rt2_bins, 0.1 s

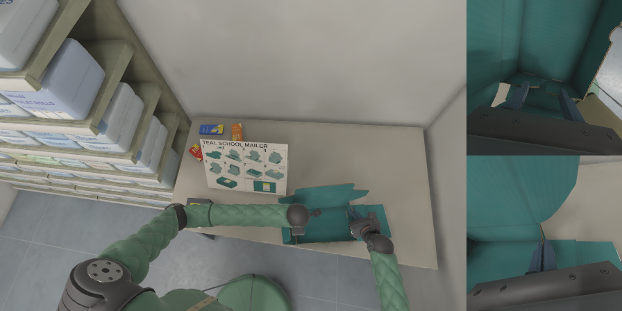R 706 -223 66, 55 56 -62, 71 -70 -1, 2. L 539 -35 88, 3 3 -100, -84 -54 -4, 58. Base. Camera 324 -118 1325, 27 36 -89, 50 -84 -19

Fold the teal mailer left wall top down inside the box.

0 128 128 128 128 128 128 254 128 128 128 128 128 128 118 128 128 128
